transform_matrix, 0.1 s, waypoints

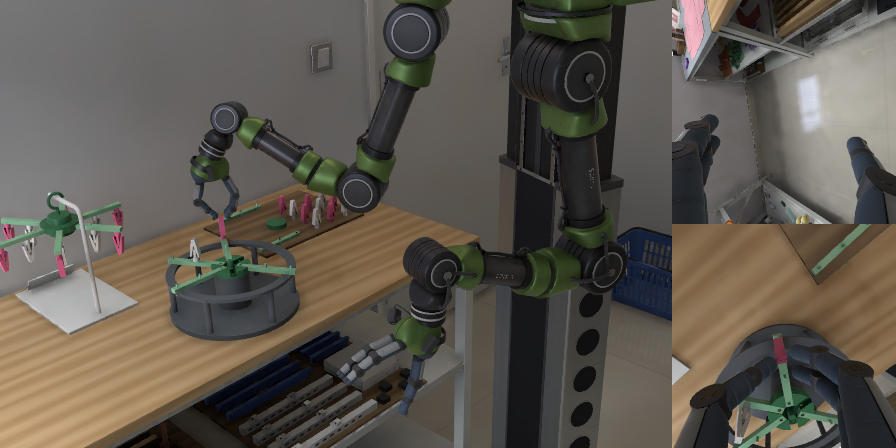R 448 -531 179, -11 4 -99, -96 27 11, 14, tips 0 -16 145, 12 15 146, -12 15 146. L 431 220 124, 71 0 -71, -71 0 -71, 126, tips 0 75 145, 12 -74 147, -12 -74 147. Base. Camera 967 1251 955, -38 -83 -41, -90 44 -5
right matrix: -0.274 -0.956 -0.106 0.448 -0.962 0.272 0.036 -0.531 -0.005 0.112 -0.994 0.179; gripper: 0.014; thumb: 0.000 -0.016 0.145; index: 0.012 0.015 0.146; middle: -0.012 0.015 0.146
left matrix: 0.004 -0.707 0.707 0.431 -1.000 0.000 0.005 0.220 -0.003 -0.707 -0.707 0.124; gripper: 0.126; thumb: 0.000 0.075 0.145; index: 0.012 -0.074 0.147; middle: -0.012 -0.074 0.147
base: 0.000 0.000 0.000

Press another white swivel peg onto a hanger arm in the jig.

right matrix: -0.470 -0.878 -0.095 0.364 -0.883 0.466 0.057 -0.588 -0.006 0.111 -0.994 0.198; gripper: 0.017; thumb: 0.000 -0.018 0.146; index: 0.012 0.017 0.146; middle: -0.012 0.017 0.147
left matrix: 0.004 -0.707 0.708 0.431 -1.000 -0.001 0.005 0.221 -0.003 -0.708 -0.707 0.124
